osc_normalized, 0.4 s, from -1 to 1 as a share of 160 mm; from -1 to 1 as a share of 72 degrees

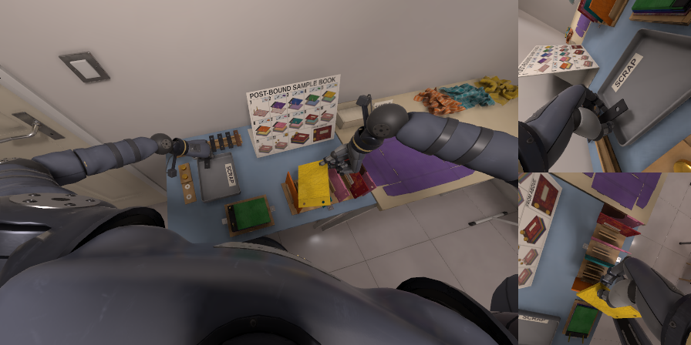R 439 -131 238, -15 67 -72, 17 -70 -69, 0, tips 15 39 124, 22 54 125, 8 54 125, -10 40 63, -20 38 55. L 462 344 62, 29 12 -95, -37 93 0, 10, tips 15 -29 124, 15 -65 125, 7 -43 68, -10 -41 61, -21 -41 55. Base. Head 13 63. Camera 112 14 735, 44 11 -89, 23 -97 0

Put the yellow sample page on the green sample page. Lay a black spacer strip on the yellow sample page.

[-0.208, -0.031, -0.013, 0.298, 0.054, -0.085, 1.00, 0.000, 0.000, 0.000, 0.000, 0.000, 0.000, 0.000, 0.000, 0.000, 0.000, 0.000, 0.000, 0.000, 0.000, 0.000, -0.491, -0.274, 0.036, 0.002, -0.009, -0.014, 1.00, 0.000, 0.000, 0.000, 0.000, 0.000, 0.000, 0.000, 0.000, 0.000, 0.000, 0.000, 0.000, 0.000, 0.000, 0.000, 0.000, 0.000, 0.000, 0.000, 0.000]
